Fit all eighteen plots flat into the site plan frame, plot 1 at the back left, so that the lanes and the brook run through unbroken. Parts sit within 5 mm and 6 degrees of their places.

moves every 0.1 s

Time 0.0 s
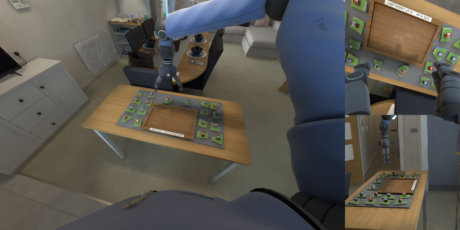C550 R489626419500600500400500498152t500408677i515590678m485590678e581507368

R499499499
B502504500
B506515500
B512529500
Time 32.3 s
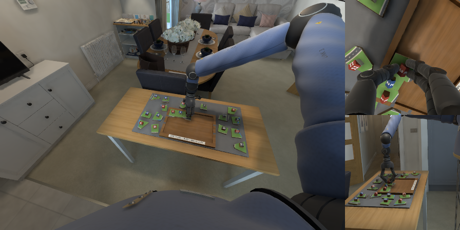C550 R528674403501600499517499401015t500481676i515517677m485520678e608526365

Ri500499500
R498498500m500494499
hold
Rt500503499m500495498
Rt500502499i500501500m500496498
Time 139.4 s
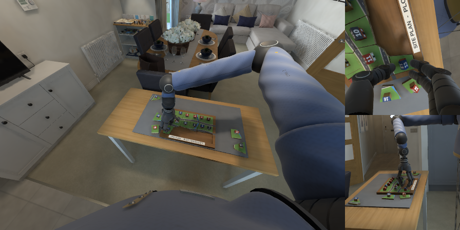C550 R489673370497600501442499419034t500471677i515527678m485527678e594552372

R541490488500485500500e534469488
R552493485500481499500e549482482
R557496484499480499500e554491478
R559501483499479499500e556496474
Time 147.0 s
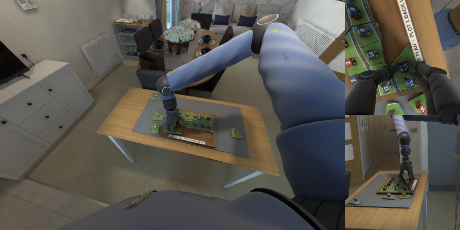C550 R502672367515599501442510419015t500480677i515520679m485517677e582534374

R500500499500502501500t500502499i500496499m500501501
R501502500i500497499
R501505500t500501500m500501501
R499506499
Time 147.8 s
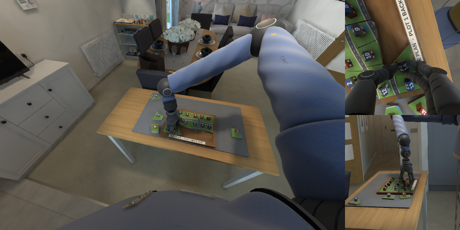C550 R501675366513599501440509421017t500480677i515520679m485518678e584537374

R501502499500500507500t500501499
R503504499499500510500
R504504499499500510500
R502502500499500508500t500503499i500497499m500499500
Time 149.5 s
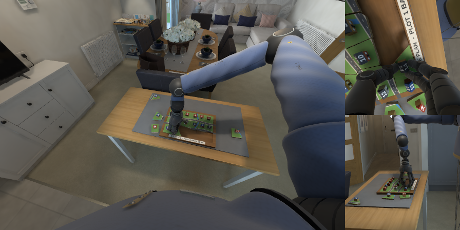C550 R502677367498600499439498420018t500479676i515522678m485518677e600543370

Rt500492500i500507500m500508500
R499496499t500493500m500508500
R499491499t500495500m500506501
R498485501500499500500i500501500m500504501e501488499
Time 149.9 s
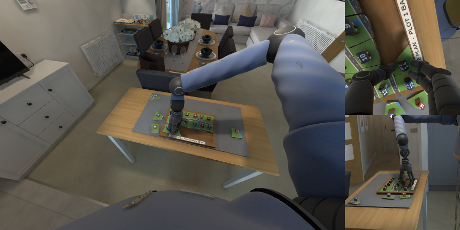C550 R502675367498600499440498420033t500472677i515528678m485526678e600542370

R496480505500496500500
R491480515500489500500
R485485529500479500500
R479490542500471500500
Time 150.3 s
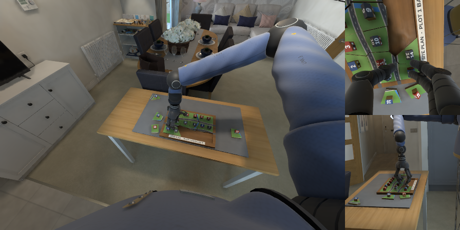C550 R498670376498600499458498409034t500471677i515528678m485527678e597536371

R475495549500466499500e467488508
R473498551501464499500e462488508
R473498552501463500500e461489507
R474498551501463500500e461491506
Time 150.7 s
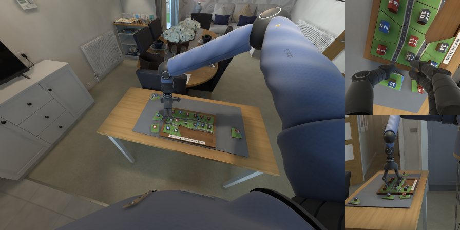C550 R487668397500600498510498400034t500471677i515528678m485527678e582530374

R475498552501463500500e458491505
R474500551501462500500e454496505
R474499552502462501500e453494503
R474498552502463501500
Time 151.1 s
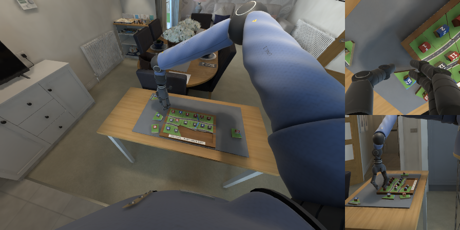C550 R477668420500600498560498420034t500471677i515528678m485527678e562526375

R474499552502463500500
R474499552502463500500
R474500551501463501500
R475500551501463501500
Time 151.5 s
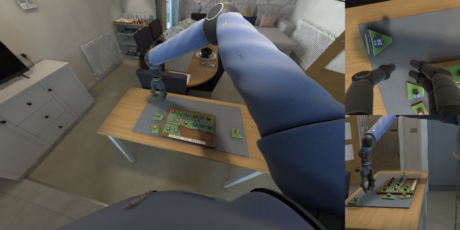C550 R466668442500600498593499463034t500471677i515528678m485527678e539527375

R475501549502464500500e446533496
R478503544502468500500e452544496
R483508534502475500500e458547495
R488509524502482500500e464543493
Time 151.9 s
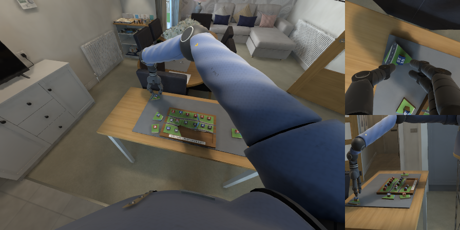C550 R458670460500600500600500505034t500471677i515528678m485527678e519541372

R493508512501490500500e477532495
R497506504501496500500e486522497
R500502499501498500500e493513498
R501498499
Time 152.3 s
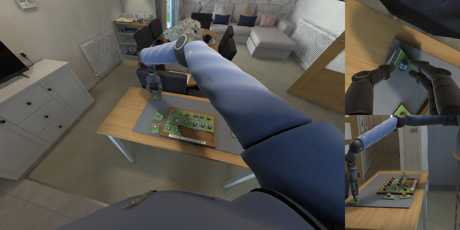C550 R456671462500600500599500512034t500471677i515528678m485527678e514548371

hold
hold
hold
hold
R501499498
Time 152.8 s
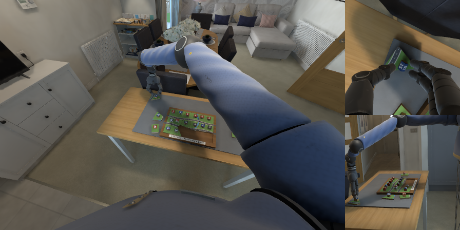C550 R456672462500600500599500512034t500471677i515528678m485527678e514548371

R502499498
hold
hold
hold
R500504498
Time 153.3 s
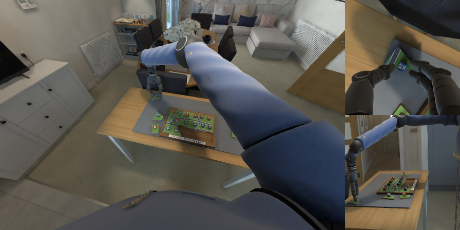C550 R457672462500600500599500512034t500471677i515528678m485527678e514548371

R500510498e491521497
R499513498e489528496
R500513498e489528497
R500509498e489523497
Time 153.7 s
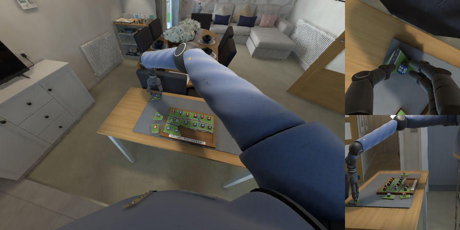C550 R456677462500600500599500512034t500471677i515528678m485527678e513554371

R500505498e490519496
R500501498
hold
hold
hold
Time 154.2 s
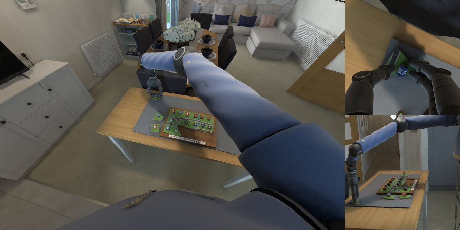C550 R456679462500600500599500512034t500471677i515528678m485527678e513557371

hold
R500498497
hold
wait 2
R501500497t500505500i500494500m500495500
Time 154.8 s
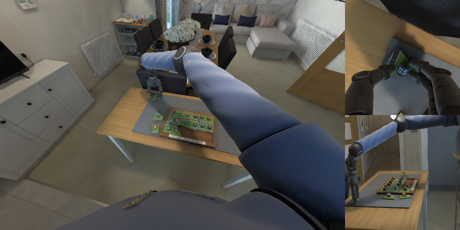C550 R456679462500600500599500512033t500471677i515527678m485527678e513557371

hold
Rt500505500i500494500m500495500
R500499498t500505500i500494500m500495500
Rt500501500i500499500m500499500
